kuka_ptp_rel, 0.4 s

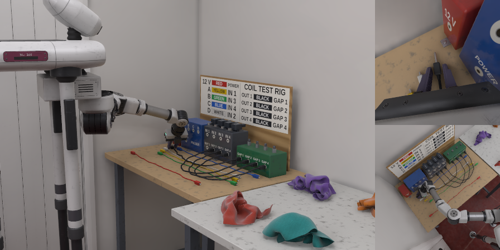R joints -70 94 111 69 121 73 -96, 747 522 17, 3 64 -77, 100 -6 -1, 26. Torso joints 619. Base. Camera -157 -1826 617, 38 90 -19, 92 -39 0

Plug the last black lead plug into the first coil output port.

GRIP(0.0)
